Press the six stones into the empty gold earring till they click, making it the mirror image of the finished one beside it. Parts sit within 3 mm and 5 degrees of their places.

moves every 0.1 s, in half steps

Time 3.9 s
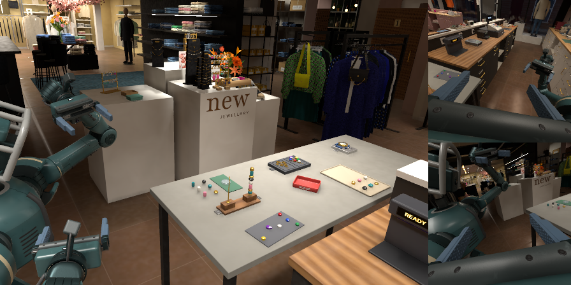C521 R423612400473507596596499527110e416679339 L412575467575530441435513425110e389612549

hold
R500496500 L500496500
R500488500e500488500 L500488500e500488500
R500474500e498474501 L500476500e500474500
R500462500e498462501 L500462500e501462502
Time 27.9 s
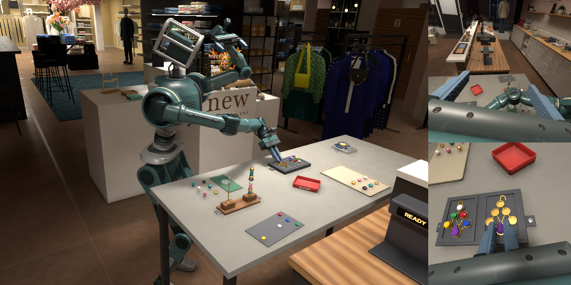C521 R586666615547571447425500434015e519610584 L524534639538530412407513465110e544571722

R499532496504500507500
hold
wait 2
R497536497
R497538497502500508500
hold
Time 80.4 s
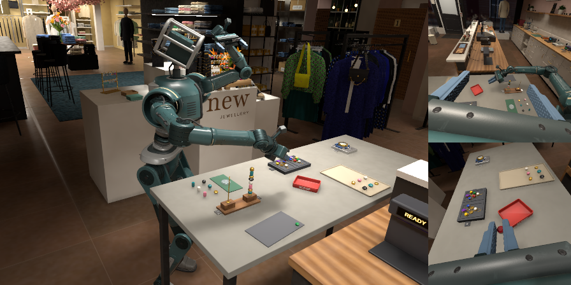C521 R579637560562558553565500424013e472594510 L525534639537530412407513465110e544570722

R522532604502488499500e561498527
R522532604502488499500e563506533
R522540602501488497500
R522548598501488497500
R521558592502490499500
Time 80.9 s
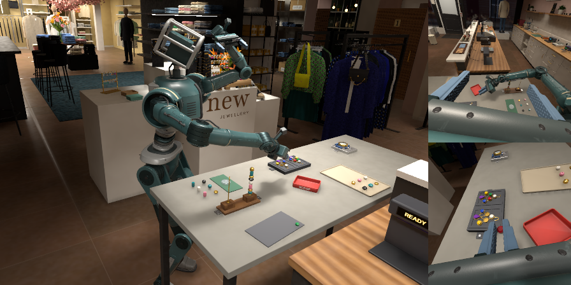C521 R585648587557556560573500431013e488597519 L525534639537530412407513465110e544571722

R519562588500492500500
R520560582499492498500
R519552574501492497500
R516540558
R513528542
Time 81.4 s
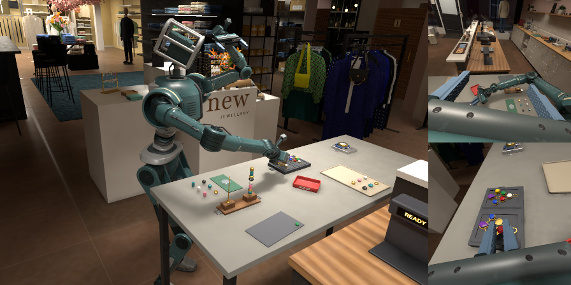C521 R590661606553555564577500436013e500606531 L525534639537530412407513465110e544571722

R507514523500500500500
hold
hold
hold
hold
R509500508
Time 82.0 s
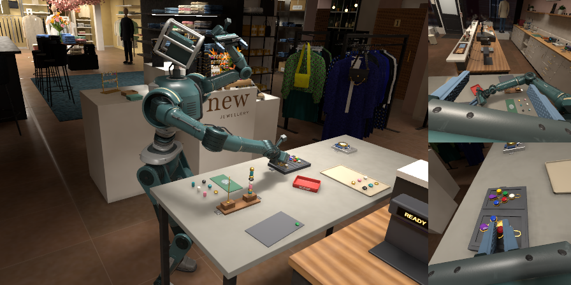C521 R590663608553555564577500436013e501607533 L525534639537530412407513465110e544571722

R516500516
R515504520
R513508515500500500493
R509510508500500500493
R503510503500500500493
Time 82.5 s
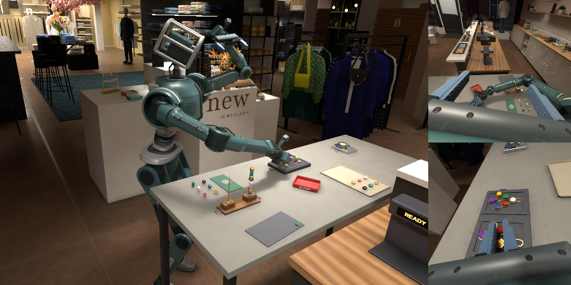C521 R594664612553555564577500436013e504609537 L525534639537530412407513465110e544571722

R501508502
R500508500
R499512498
R497514499498500501500
hold
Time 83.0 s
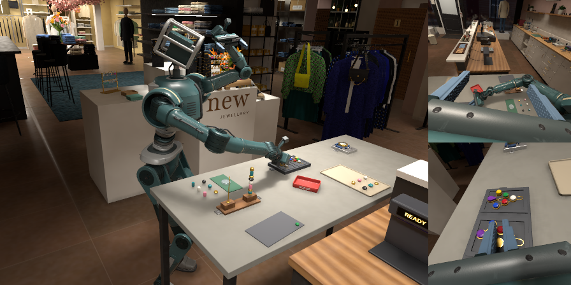C521 R594666612554555564577500436013e504611538 L524534639537530412407513465110e544571722

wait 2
R499506498
R500502500500498500510
R500502500500500500505
hold
R500496500500500500500
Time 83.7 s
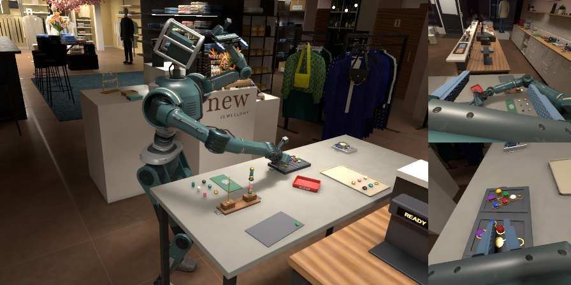C521 R594666612554555564577500436018e504611538 L525534639537530412407513465110e544571722

R500498500
hold
hold
hold
R500488500
R500478500
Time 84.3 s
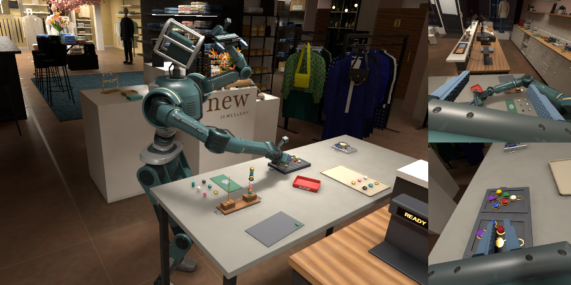C521 R594665612553555564577500436018e504610538 L525534639537530412407513465110e544571722

R499482498
R496496499500500500482
R497502499
R499502498
R499504498
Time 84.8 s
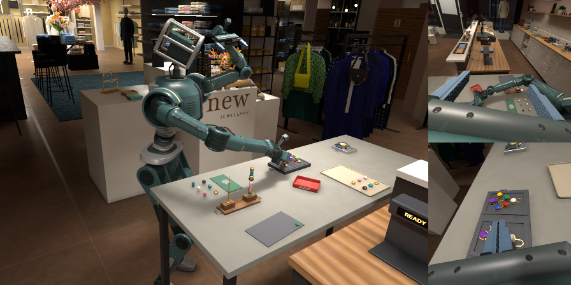C521 R593663612554555564577500436002e504609537 L525534639537530412407513465110e544571722

R500504500
R500506500
R500506500
R500510500499500503500
R500512500
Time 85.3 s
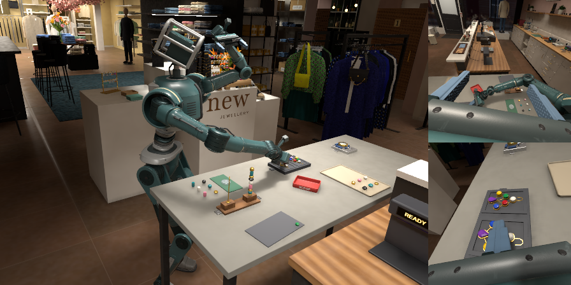C521 R593664611553555564577500436000e504610537 L525534639537530412407513465110e544571722

R497520499497498503500
R495526497497498505500
R493534498496500508500
R491542497494500508500
R491546499494498508500
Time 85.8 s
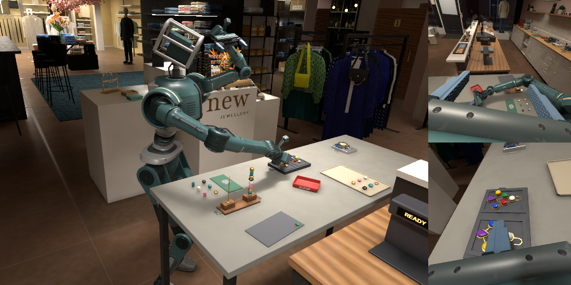C521 R594665611554556563577500436000e504610537 L524534639538530412407513465110e544571722

R491550499493498511500
hold
hold
R493538498496498508500
R494526500497498505500
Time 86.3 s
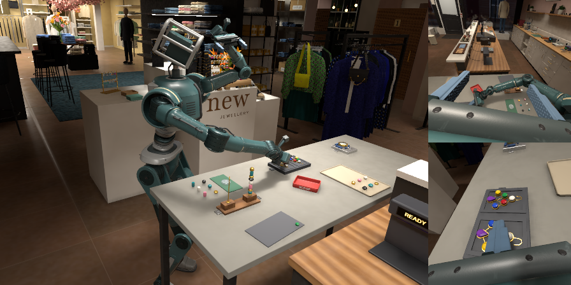C521 R594665611553556564577500436000e504610538 L524534639538530412407513465110e544571722

R498514501499498503500
R501504502500500500500
R500502500
R500502500
hold
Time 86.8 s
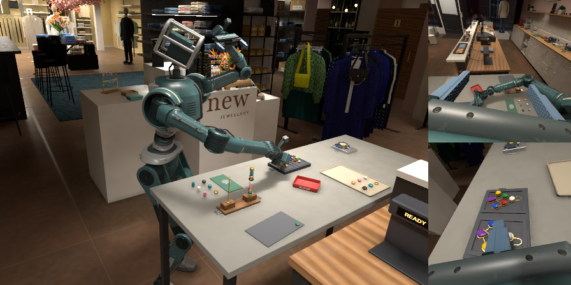C521 R594665611554555564577500436000e504611537 L525534639537530412407513465110e544571722

hold
R498488501
R499474498
R499462484
R495462466500502500524e488466476
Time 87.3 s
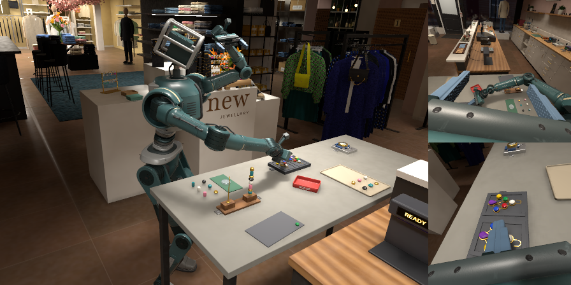C521 R593660610553556564577500436000e503607535 L525534639537530412407513465110e544571722

R491458440499506503500e473458460
R489456419497510503500e467460456
R487456406497512503500e457464451
R486454402497512503500e453464452
R485458400497514503500e450468455
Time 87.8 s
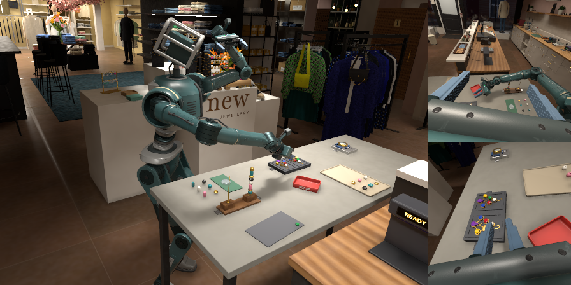C521 R591649589557558558571500429024e494597524 L525534639537530412407513465110e544571722

R486460397497514503500e451470459
R485470393497516503500e453480464
R485482392497516505500e450490468
R487486391497518505500e454490473
R487488391497518503500e457494476
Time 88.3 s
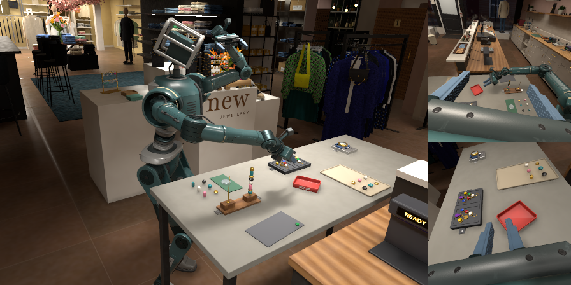C521 R587641561563562547560500420024e481592515 L525534639537530412407513465110e544570722

R486492389499518503500e457500478
R485494387499518503500e460502481
R483500388499518503500e462498485
R482504388499518503500e466504486
R482512390498518501500
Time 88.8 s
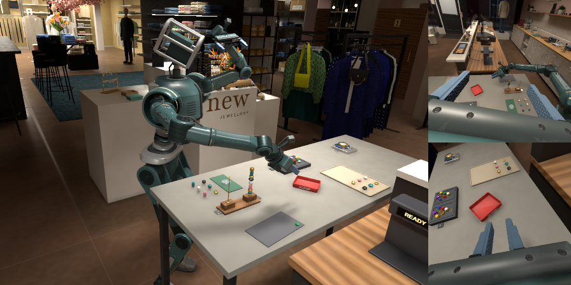C521 R583640532568564536546500411024e471592510 L525534639537530412407513465110e544570722

R483522392498516501500
R482536397499516503500
R483544399501516502500
R484554402500514500500
R486562408498512501500
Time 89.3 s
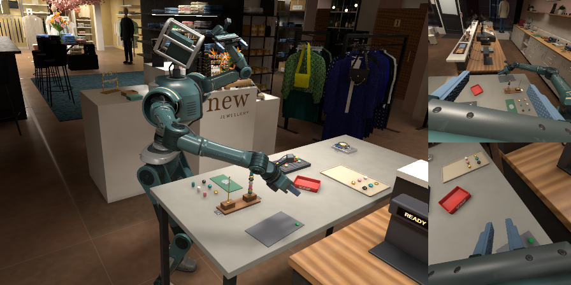C521 R578650504572564526533501406024e467598509 L525534639537530412407513465110e544570722

R491566423498510501500
R495566439499508498500
R499560458
R504546474500502500500
R507524487
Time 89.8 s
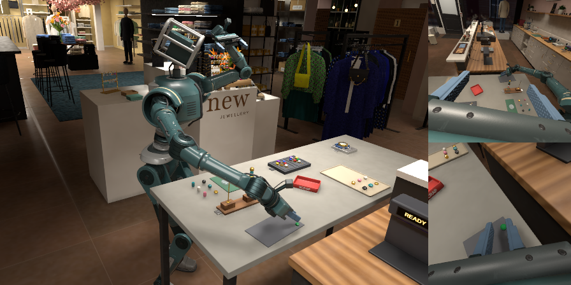C521 R577666490574564522528500404024e473608512 L525534639537530412407513465110e544570722

R503508497498502501500
hold
hold
hold
hold
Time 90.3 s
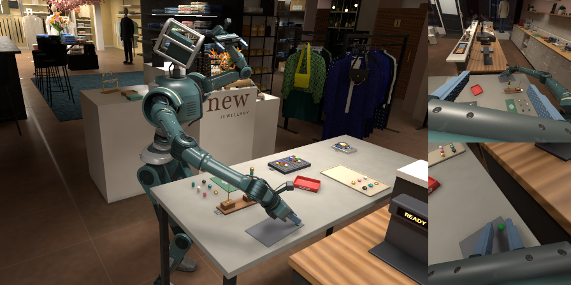C521 R577667490574564521527500404024e473609513 L525534639537530412407513465110e544570722

R507508502
R514514504
R514518506
R509516501
R504512499
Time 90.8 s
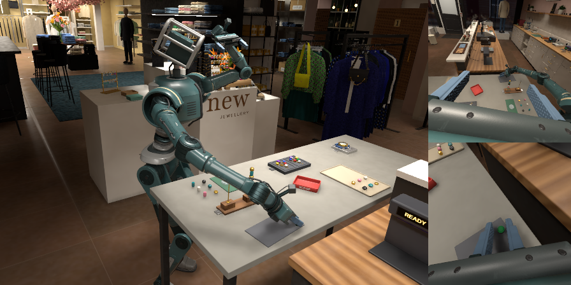C521 R580670490574564521527500404024e477611515 L525534639537530412407513465110e544570722

R502506499
hold
hold
R500500500500500500487
hold
hold
